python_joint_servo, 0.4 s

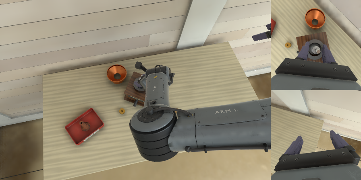R joints -33 -1 -1 138 10 -76 165, 339 -255 265, 49 -2 -87, 8 -100 6, 94. L joints 56 59 -101 98 -23 -42 -59, 491 355 152, 51 13 -85, 24 -97 0, 44. Torso joints 643. Base. Camera 165 598 955, 34 -22 -92, -55 -84 0
right.servo_j([-0.577, -0.018, -0.020, 2.410, 0.171, -1.321, 2.872])
right.gripper.move(0.094)
left.servo_j([0.980, 1.034, -1.761, 1.716, -0.396, -0.740, -1.028])
left.gripper.move(0.044)
torso.move(0.643)
base.move(0.000, 0.000, 0.000)

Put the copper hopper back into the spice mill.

right.servo_j([-0.577, -0.019, -0.020, 2.409, 0.170, -1.321, 2.871])
left.servo_j([1.042, 1.112, -1.692, 1.833, -0.550, -0.760, -0.961])
